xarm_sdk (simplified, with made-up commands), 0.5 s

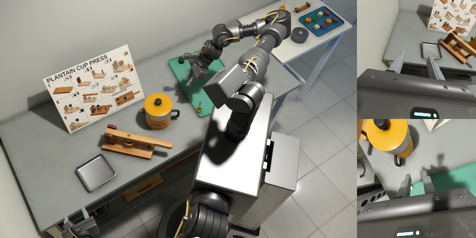R 288 -479 190, 39 26 -88, 53 -85 -1, 28. L 512 269 233, 62 -61 -50, -71 -71 -1, 54. Base. Camera 119 506 1435, 10 -52 -85, -96 -27 5
right.set_servo_cartesian([287.6, -479.4, 190.2, -179.5, -27.8, 32.1])
right.set_gripper_position(216)
left.set_servo_cartesian([511.7, 268.8, 233.3, -179.2, -60.0, -45.6])
left.set_gripper_position(416)
base.move(0.0, 0.0, 0.0)

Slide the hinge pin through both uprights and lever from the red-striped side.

right.set_servo_cartesian([205.2, -457.7, 148.1, -179.6, -28.9, 40.2])
left.set_servo_cartesian([511.8, 269.2, 232.9, -179.2, -60.0, -45.6])
base.move(-0.1, 0.0, 0.0)
